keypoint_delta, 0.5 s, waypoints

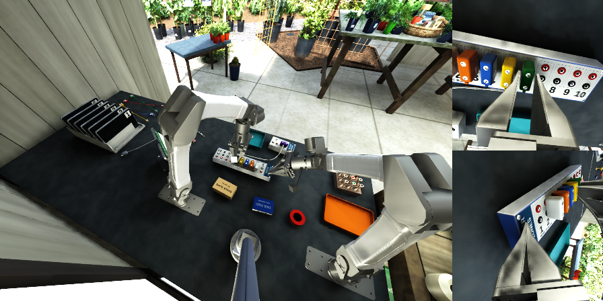R 195 595 347, -75 58 32, -53 -81 24, 0. L 47 579 411, 0 100 0, -92 0 39, 21. Camera 639, 0 79 62, 100 0 0

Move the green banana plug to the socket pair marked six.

R499497501500503497500503498 L507473499500501499501501500
